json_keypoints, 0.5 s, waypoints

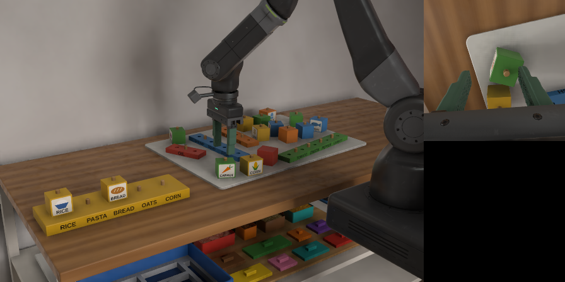R 476 200 103, 0 0 -100, 100 -8 0, 60. Base. Camera -518 902 541, 79 -52 -33, -55 -83 1
{"arm": {"points": [475.2, 199.8, 223.4, 435.7, 203.3, 103.3, 515.6, 197.0, 103.5]}, "base": [0.0, 0.0, 0.000]}

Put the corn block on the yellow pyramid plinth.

{"arm": {"points": [469.7, 108.4, 207.4, 429.8, 111.9, 87.4, 509.6, 104.3, 87.4]}, "base": [0.0, -0.2, 0.000]}
